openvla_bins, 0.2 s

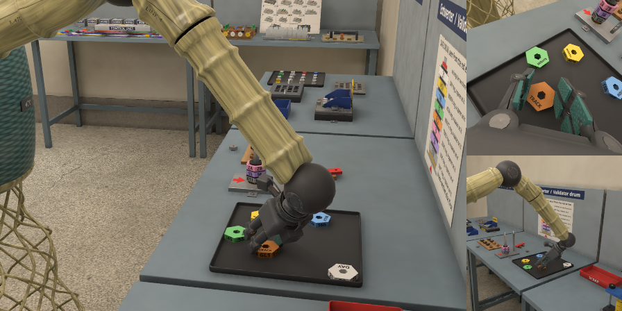R 64 165 1116, -28 47 84, 91 -15 39, 47. Base. Camera 591, -1 -93 -36

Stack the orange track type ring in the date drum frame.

128 128 128 128 128 128 84 128 128 128
